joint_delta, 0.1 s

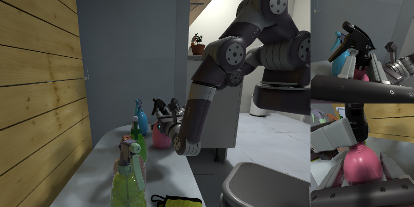R joints -42 85 32 21 -62 -55 -143, 426 361 539, 0 99 -17, 100 0 0, 80. L joints 57 47 80 39 -84 -99 -165, 426 351 612, 86 -47 18, -49 -87 3, 31. Torso joints 421. Camera 15 823 786, 68 -71 -21, -72 -69 0

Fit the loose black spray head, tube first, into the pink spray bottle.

R500499501501499501500495 L502489502505490516503494
